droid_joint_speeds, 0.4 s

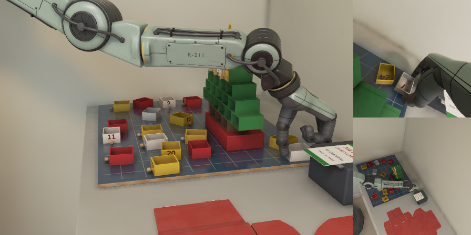R joints 25 52 36 20 -56 -26, 825 -262 38, 1 9 -100, 100 -7 0, 37, tips 20 18 149, 20 95 150, 8 52 89, -13 49 79. Torso joints 636. Base. Camera 380 -938 363, 22 93 -31, 97 -23 -1

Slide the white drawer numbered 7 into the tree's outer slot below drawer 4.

[0.00, 0.01, -0.04, 0.01, 0.03, -0.01, 0.72, 0.000, 0.013, 0.000, 0.000, -0.009, 0.000, 0.000, 0.000, 0.000, 0.000, 0.000, 0.000, 0.000, 0.000, 0.000, 0.000]
